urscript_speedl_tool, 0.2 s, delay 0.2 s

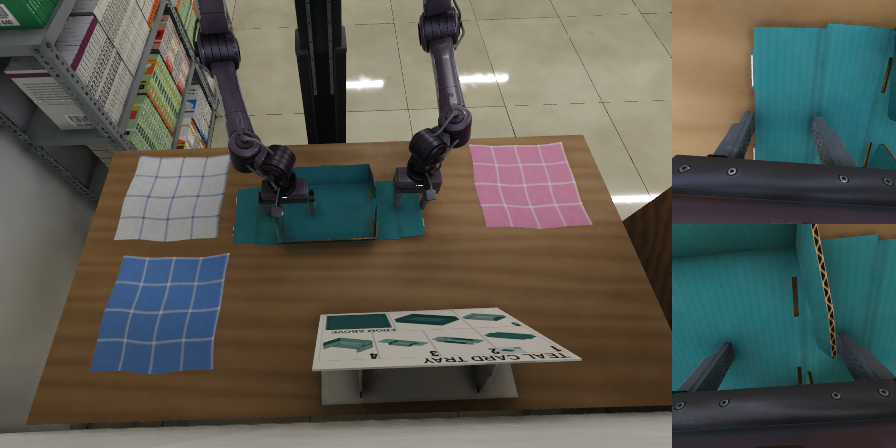R -144 856 497, 0 100 0, -100 0 -4, 110. L 181 852 512, -5 99 -11, -100 -5 1, 61. Base. Camera 871, -2 88 47, 100 2 0

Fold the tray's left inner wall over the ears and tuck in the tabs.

speedl(in_tool([0.000, 0.000, 0.000, 0.00, 0.00, 0.00]), a=5) # right
rq_move(0) # right
speedl(in_tool([0.003, 0.004, -0.006, 0.03, 0.24, -0.05]), a=5) # left
rq_move(115) # left
set_base([0.000, 0.000, 0.00])
